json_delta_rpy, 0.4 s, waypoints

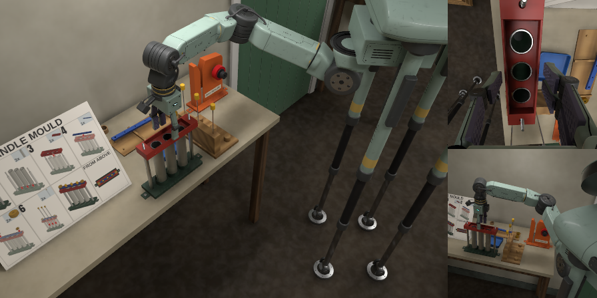R 754 230 219, 5 -3 -100, 78 -62 6, 57. Base. Camera 525 1042 1003, 5 -69 -73, -100 -8 1

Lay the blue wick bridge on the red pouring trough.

{"arm": {"position": {"x": 16.7, "y": -17.3, "z": 52.7}, "rotation": {"roll": 3.5, "pitch": -12.6, "yaw": 0.1}, "grip": 0.23}}
